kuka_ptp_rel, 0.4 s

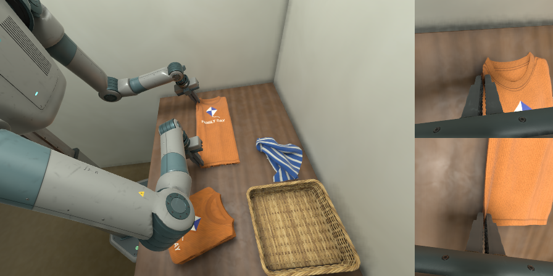R joints 44 24 -96 104 -153 82 12, 452 -70 25, 26 -5 -97, 95 -19 26, 5. L joints 3 16 -6 98 5 -84 88, 539 352 28, 29 15 -94, 95 -20 26, 6. Torso joints 925. Base. Camera 457 -519 764, 7 61 -79, 96 -27 -12

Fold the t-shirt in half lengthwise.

R: PTP_REL {A1 -0.08, A2 0.00, A3 -0.04, A4 0.17, A5 -0.11, A6 0.13, A7 0.13}
R: GRIP(0.0)
L: PTP_REL {A1 -0.10, A2 0.04, A3 0.06, A4 0.10, A5 0.04, A6 0.00, A7 -0.03}
L: GRIP(6.8)
